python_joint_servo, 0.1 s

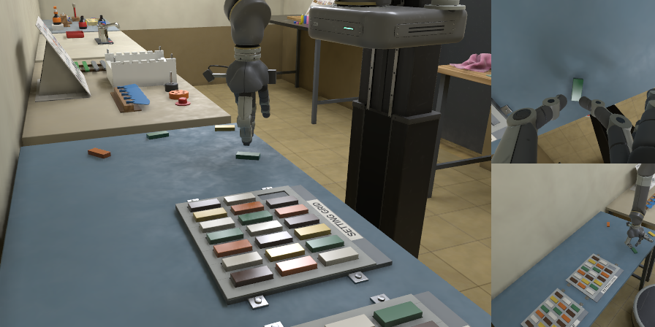R joints -4 37 -1 140 2 4 125, 381 9 70, -1 -1 -100, -60 -80 2, 21, tips 0 -23 176, 30 125 157, 0 21 178, -30 125 157. Torso joints 917. Base. Camera 900 965 419, -44 -82 -37, -88 47 0
arm.servo_j([-0.061, 0.649, -0.022, 2.441, 0.029, 0.075, 2.186])
arm.gripper.move(0.021)
arm.move_thumb(0.000, -0.023, 0.176)
arm.move_index(0.030, 0.125, 0.157)
arm.move_middle(0.000, 0.021, 0.178)
arm.move_ring(-0.030, 0.125, 0.157)
torso.move(0.917)
base.move(0.000, 0.000, 0.000)

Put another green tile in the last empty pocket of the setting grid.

arm.servo_j([-0.043, 0.684, -0.029, 2.448, 0.052, 0.031, 2.199])
